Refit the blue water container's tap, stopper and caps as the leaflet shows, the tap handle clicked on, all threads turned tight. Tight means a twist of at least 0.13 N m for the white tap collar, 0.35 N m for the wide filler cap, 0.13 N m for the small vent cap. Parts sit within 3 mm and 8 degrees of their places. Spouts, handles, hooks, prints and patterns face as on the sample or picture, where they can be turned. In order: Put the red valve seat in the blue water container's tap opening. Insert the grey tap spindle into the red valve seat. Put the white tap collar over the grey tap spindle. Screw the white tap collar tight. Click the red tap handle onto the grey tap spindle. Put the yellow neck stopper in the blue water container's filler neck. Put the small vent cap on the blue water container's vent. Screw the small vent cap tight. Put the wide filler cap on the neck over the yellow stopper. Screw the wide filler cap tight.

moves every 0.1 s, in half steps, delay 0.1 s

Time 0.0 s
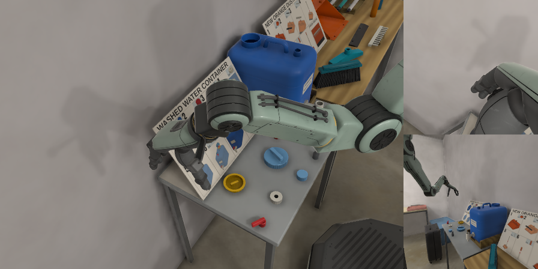C546 R473648363499600500414499551115t519487648i527625649m505626650r484626645e576630374

hold
R500496500
R500484500e500484500
R500466500e500466500
R500452500e498456500
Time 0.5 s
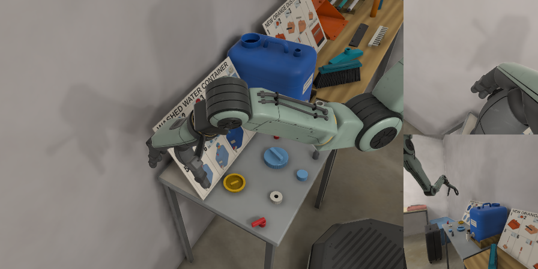C546 R473644363499600500414499551115t519487648i527625649m505626650r484626645e575626374

R502450500e498456500
R502452500e498458500
R500460500e500460500
R500462500e500460500
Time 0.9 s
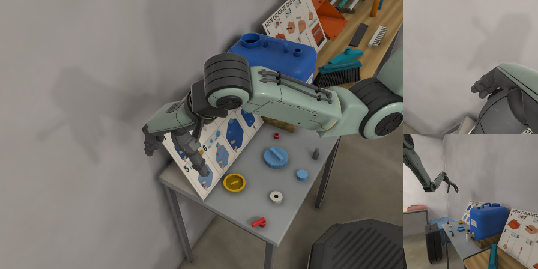C546 R473634363499600500414499551115t519487648i527625649m505626650r484626645e575619374

R500462500e500460500
R500460500e500460500
R500466500e502462500
R500480500e504472501
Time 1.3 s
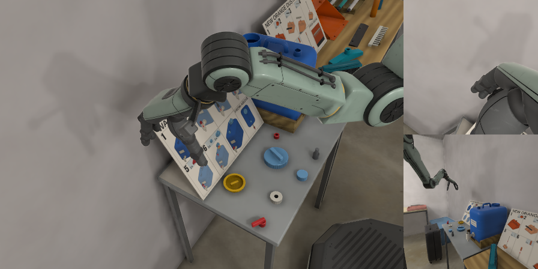C546 R473626363499600500414499551115t519487648i527625649m505626650r484626645e575610374

hold
hold
hold
hold
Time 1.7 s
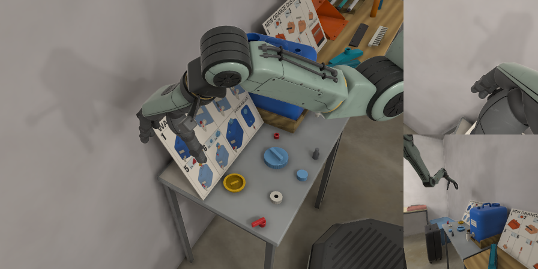C546 R473624363499600500414499551115t519487648i527625649m505626650r484626645e576606374

hold
Rm500499500
Ri498500500m500482499r500490501
Ri495500500m500452485r500456495
Ri493500499m502437458r502427464
Rm503451445r503440441
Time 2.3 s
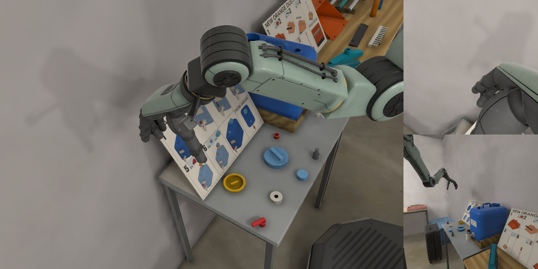C546 R473624363499600500414499551100t519487648i524625649m505588641r484593644e576606374

Rm503478459r503472448
Rr501496472
Rm500499495r500500490
Rr500500495
